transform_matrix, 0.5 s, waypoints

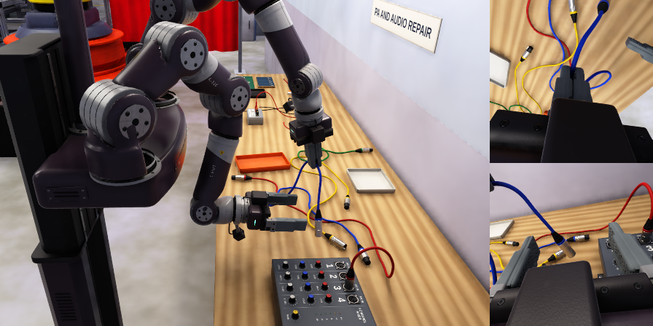R 417 -56 156, 99 6 -10, 6 -100 -2, 94. L 477 54 235, 20 7 -98, -95 -25 -21, 5. Base. Camera 249 -877 715, 5 89 -46, 100 -5 1
right matrix: 0.097 0.055 0.994 0.417 -0.010 -0.998 0.057 -0.056 0.995 -0.015 -0.096 0.156; gripper: 0.094
left matrix: 0.256 -0.946 0.197 0.477 -0.967 -0.247 0.070 0.054 -0.017 -0.209 -0.978 0.235; gripper: 0.005
base: 0.000 0.000 0.000

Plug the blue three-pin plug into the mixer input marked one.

right matrix: -0.009 0.000 1.000 0.441 0.009 -1.000 0.000 -0.024 1.000 0.009 0.009 0.138
left matrix: 0.255 -0.947 0.196 0.477 -0.967 -0.244 0.077 0.044 -0.025 -0.209 -0.978 0.324; gripper: 0.000
base: 0.000 0.000 0.001
